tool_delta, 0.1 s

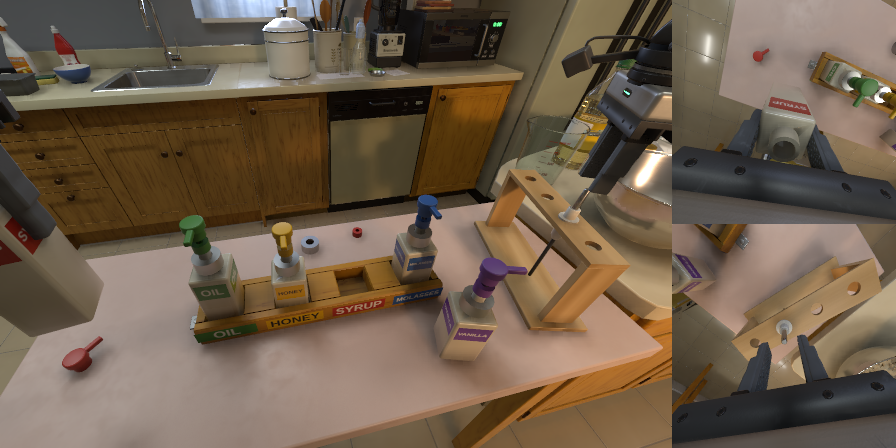R 361 199 338, 0 100 0, 34 0 94, 34. L -273 145 165, 0 100 -1, 94 0 35, 52. Base. Camera 424, 0 64 77, 100 0 0

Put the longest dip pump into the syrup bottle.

R500500500 L501524456501500489494 B500500500
